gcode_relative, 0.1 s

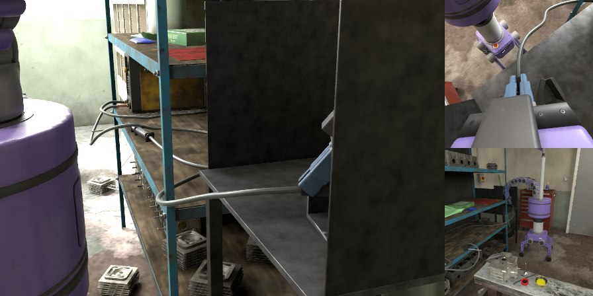R 501 -99 201, -51 35 -79, 56 83 1, 10. Base. Camera 97 -697 470, 38 88 -28, 92 -40 -1

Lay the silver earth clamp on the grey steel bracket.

G91 G1 X0.1 Y-0.5 Z-6.6 A0.0 B0.0 C0.0 S0.0
